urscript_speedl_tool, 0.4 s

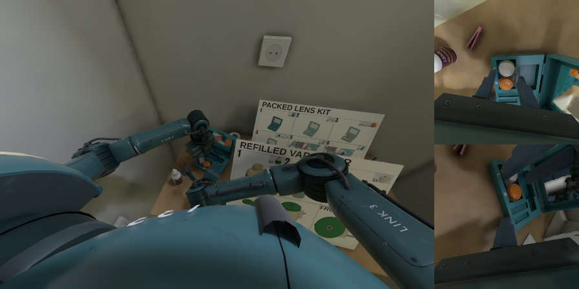R -22 555 301, 14 71 69, 47 -66 59, 0. L -64 528 380, 0 100 0, 73 0 68, 43. Base. Head 17 49. Camera 578, 0 75 66, 100 0 0

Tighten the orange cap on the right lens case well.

speedl(in_tool([0.000, 0.000, 0.000, 0.00, 0.00, 0.00]), a=5) # right
rq_move(255) # right
speedl(in_tool([-0.052, 0.010, 0.024, 0.00, 0.00, -0.48]), a=5) # left
rq_move(155) # left
set_base([0.000, 0.000, 0.000])
set_head([0.00, 0.00])
